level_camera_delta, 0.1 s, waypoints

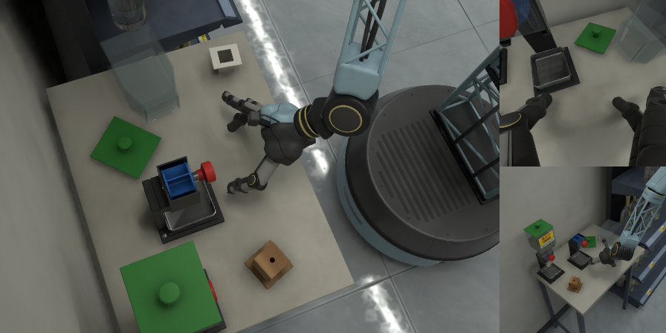R 53 1013 366, -65 76 -7, -1 8 100, 111, tips 0 -68 176, 30 119 162, 0 66 178, -30 125 157. Camera 1075, 7 94 32, 100 -8 0

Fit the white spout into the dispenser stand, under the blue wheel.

R500500580501575478468t500514500i500506494m500480500r500499501
